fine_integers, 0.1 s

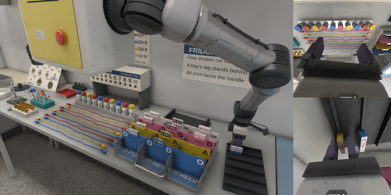R 485 -408 38, 0 0 -100, -97 -24 0, 27. L 393 369 310, 6 -6 -100, -6 -100 5, 94. Base. Camera -354 -528 609, 72 56 -41, 61 -79 -1
48487,-40845,3772,-24705,19405,78,2720,39305,36878,31003,30833,-919,900,9400,0,0,0

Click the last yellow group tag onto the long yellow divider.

48483,-40844,2972,-24700,19388,31,21,39311,36878,31003,30827,-918,901,9400,-3,8,-1
